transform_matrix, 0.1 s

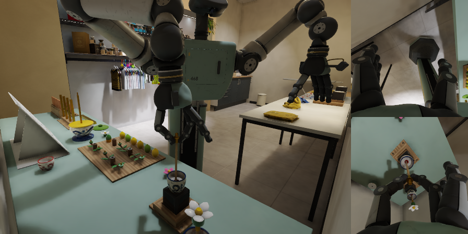R 493 -232 231, -1 11 -99, 12 99 11, 3, tips 0 -12 144, 23 78 145, 0 9 146, -23 80 145. L 401 296 305, 0 0 -100, 0 -100 0, 126, tips 0 76 145, 23 -74 147, 0 -74 147, -23 -74 147. Base. Camera 916 -348 412, -93 25 -27, 25 97 2
right matrix: -0.993 0.116 -0.009 0.493 0.114 0.987 0.110 -0.232 0.022 0.108 -0.994 0.231; gripper: 0.003; thumb: 0.000 -0.012 0.144; index: 0.023 0.078 0.145; middle: 0.000 0.009 0.146; ring: -0.023 0.080 0.145
left matrix: 1.000 0.001 -0.002 0.401 0.001 -1.000 -0.001 0.296 -0.002 0.001 -1.000 0.305; gripper: 0.126; thumb: 0.000 0.076 0.145; index: 0.023 -0.074 0.147; middle: 0.000 -0.074 0.147; ring: -0.023 -0.074 0.147
base: 0.000 0.000 0.000

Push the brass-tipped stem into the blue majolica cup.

right matrix: -0.993 0.116 -0.009 0.494 0.114 0.987 0.110 -0.232 0.021 0.109 -0.994 0.226; gripper: 0.000; thumb: 0.000 0.003 0.137; middle: 0.000 -0.013 0.134
left matrix: 1.000 0.001 -0.001 0.401 0.001 -1.000 -0.001 0.296 -0.001 0.001 -1.000 0.305
